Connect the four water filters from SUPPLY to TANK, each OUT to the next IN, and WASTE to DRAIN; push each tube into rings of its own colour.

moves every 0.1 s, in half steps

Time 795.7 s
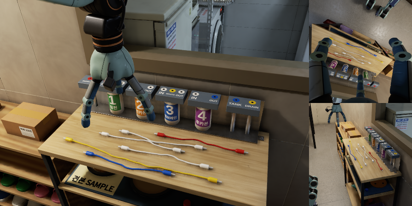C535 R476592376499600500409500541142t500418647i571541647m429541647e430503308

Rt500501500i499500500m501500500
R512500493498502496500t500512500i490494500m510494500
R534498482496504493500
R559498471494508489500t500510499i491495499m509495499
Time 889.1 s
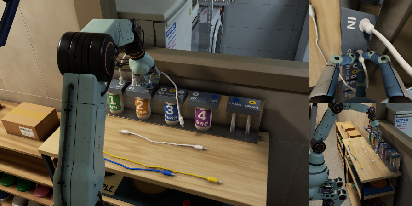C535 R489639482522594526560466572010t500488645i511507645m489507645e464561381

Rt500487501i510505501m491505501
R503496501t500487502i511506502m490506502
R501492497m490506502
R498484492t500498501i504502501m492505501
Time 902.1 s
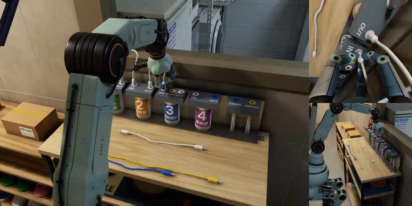C535 R502638477509596527532472591008t500488644i508506644m489508645e469561380

R502534504i467480467m537477465
R502538504
R502544504
R502544504
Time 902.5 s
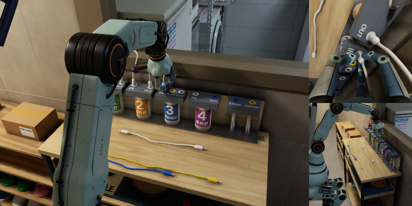C535 R502639477510596527531471591008t500489643i509507644m490509645e469562380

hold
hold
R503520505t500527482i467479469m535476466
R504504503
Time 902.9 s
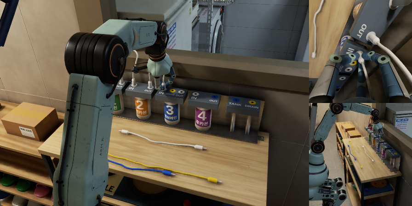C535 R502639477509596526532472591008t500489644i509506644m490509645e469562380

R504496503
R503490501
R503490501
Rt500529479
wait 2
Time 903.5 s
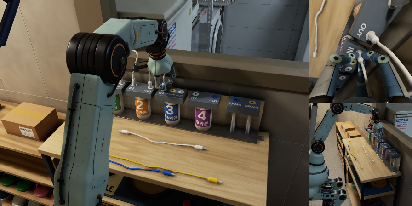C535 R502639477509596525532474591008t500488645i509505644m490508645e469562380

R501496502t500516491i481489487m520487486
R501500502t500500501i499500500m501500500
Rt500498500i502501500m498501500
Rt500497500i503502500m497502500
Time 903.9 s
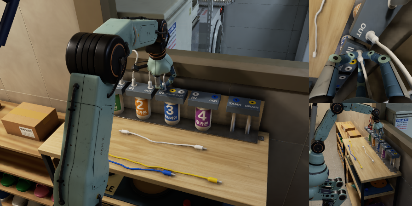C535 R502638477509596526532473591013t500485646i512506645m488509646e469562380

R500498500t500497499
R501492497i502501500
R503484492
R504478482500502500500t500499501i503502501m497501500
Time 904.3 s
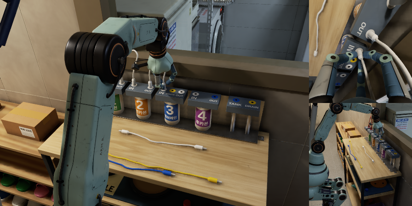C535 R502636476509596526532473591018t500482645i514507645m486510646e469561379

R505470466498506501500t500499501i503502501
R503466449496512502500t500498501i503502501m497500500
R496480437494522505500i502501500m498500500
R490496429493530508500t500498501
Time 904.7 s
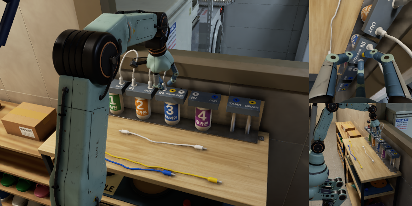C535 R503631466509597523541475588023t500481646i517509646m483511646e467557371

R488506430491534509500i501501501m499500501
R486510435491534509500
R480514449491534509500m499500500
R474518464492534511500
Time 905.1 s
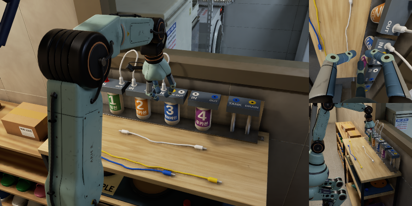C535 R498633451507599514566485573026t500479647i518510647m482511647e464554363

R470522482495534512500
R467526493496534514500
R464528501499532514500
R463528503499532514500
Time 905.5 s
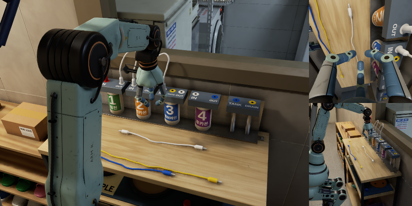C535 R492638450501599511582493557026t500479647i518510647m482511646e464554363

R463526503498534513500
R463526503498534513500
R462528502500532513500
R463528503500534513500
